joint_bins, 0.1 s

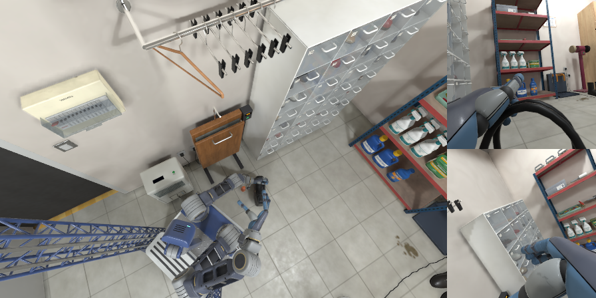R joints 10 -48 -12 103 47 60 37, 368 -100 1248, 50 85 -16, 87 -50 4, 81, tips 13 -10 103, 18 89 104, 3 90 105, -11 90 102. L joints -14 114 -7 51 -43 -75 61, 719 -135 271, 3 -85 -52, -84 26 -47, 0, tips 54 -80 67, 19 -68 88, 4 -71 94, -11 -66 89. Torso joints 245. Camera 215 -95 2008, 29 25 -92, 63 -78 -1

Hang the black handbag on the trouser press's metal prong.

128 128 128 128 128 128 128 255 128 128 128 128 128 128 128 128 128 128 128 128 128 128 128 128 128 128 128 0 128 128 128 128 128 128 128 128 128 128 128 128 128
